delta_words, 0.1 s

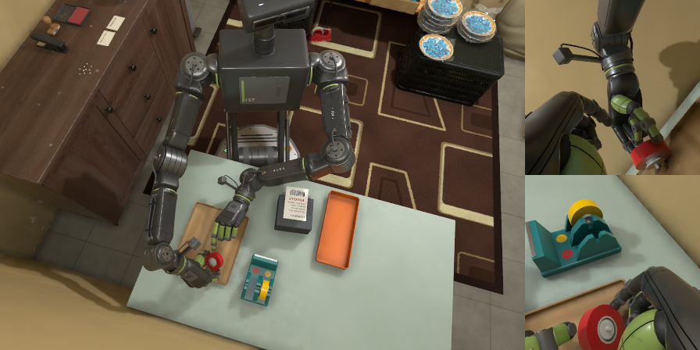R -123 1028 106, 31 85 42, 51 22 -83, 37, tips 14 7 125, 15 74 125, 6 45 63, -11 42 56, -22 42 51. L -95 987 170, -16 58 -80, 45 77 46, 49, tips 15 -3 125, 15 -90 126, 7 -43 74, -10 -41 65, -22 -39 60. Base. Camera 1065, 3 93 38, 100 -4 0

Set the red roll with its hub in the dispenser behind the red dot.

R right 0 close 16t501522498i503480495m500500500r500500500l501499501 L left 1 down 5 near 5 tipaway 0 close 6t500496500i500504500m500500500r500500499l500500500 B500500500
